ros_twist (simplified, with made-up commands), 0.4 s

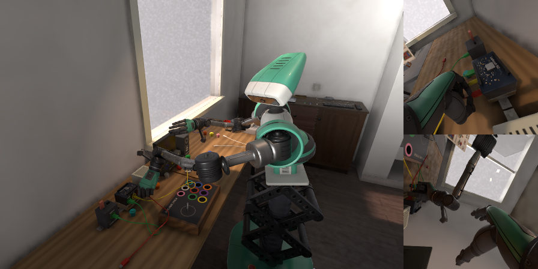R 567 53 281, 90 41 -14, -34 87 34, 96, tips 15 -12 123, 21 106 124, 4 106 125, -13 107 122, -28 104 102. L 637 283 38, 18 -3 -98, -10 -100 1, 0, tips 15 -39 106, 19 -54 108, 7 -44 65, -10 -42 58, -22 -41 53. Base. Camera 177 1050 746, 20 -89 -41, -98 -22 0

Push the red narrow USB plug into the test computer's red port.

right_twist: {linear: {x: 0.001, y: 0.000, z: 0.000}, angular: {x: 0.00, y: 0.00, z: 0.00}}
right_gripper: {position: 0.096}
right_thumb: {thumb_x: 0.000, thumb_y: 0.000, thumb_z: 0.000}
right_index: {index_x: 0.000, index_y: 0.000, index_z: 0.000}
right_middle: {middle_x: 0.000, middle_y: 0.000, middle_z: 0.000}
right_ring: {ring_x: 0.000, ring_y: 0.000, ring_z: 0.000}
right_little: {little_x: 0.000, little_y: 0.000, little_z: 0.000}
left_twist: {linear: {x: -0.045, y: 0.014, z: -0.001}, angular: {x: 0.00, y: 0.00, z: 0.00}}
left_gripper: {position: 0.000}
left_thumb: {thumb_x: -0.006, thumb_y: 0.050, thumb_z: 0.029}
left_index: {index_x: -0.010, index_y: -0.053, index_z: 0.029}
left_middle: {middle_x: 0.000, middle_y: 0.002, middle_z: 0.016}
left_ring: {ring_x: 0.000, ring_y: 0.006, ring_z: 0.013}
left_little: {little_x: 0.001, little_y: 0.005, little_z: 0.010}
cmd_vel: {linear: {x: 0.003, y: 0.000}, angular: {z: -0.007}}
